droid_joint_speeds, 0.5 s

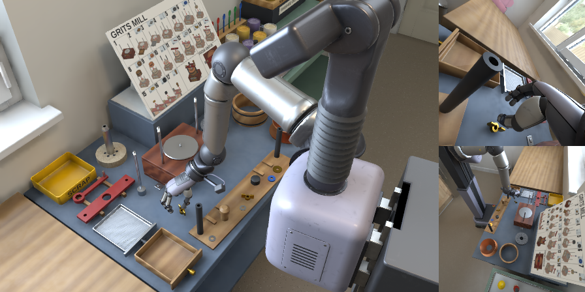R joints 112 18 -3 107 -64 37 3, 449 -154 815, 6 7 -100, 72 69 9, 26, tips 13 20 105, 20 58 105, 6 59 106, -9 34 55. Torso joints 827. Base. Camera -7 499 1795, 32 -65 -69, -90 -44 -1

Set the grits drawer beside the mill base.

[-0.11, -0.19, 0.39, 0.54, 1.35, 0.92, -0.57, 0.67, 0.000, 0.000, 0.000, 0.000, 0.000, 0.000, 0.000, 0.000, 0.000, 0.000, 0.000, 0.000, 0.000, 0.000, 0.000, 0.000]
